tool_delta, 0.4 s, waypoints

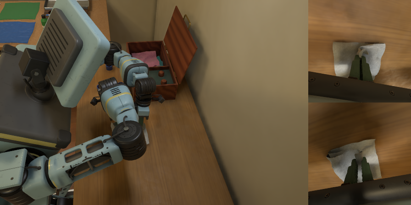R -99 905 671, 17 98 -14, -12 16 98, 11. L -1 905 670, -7 97 -24, 11 -23 -97, 3. Base. Camera 959, 5 74 67, 100 -7 0

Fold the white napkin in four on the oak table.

R504514517500500500497 L502487516499500500501 B500500500
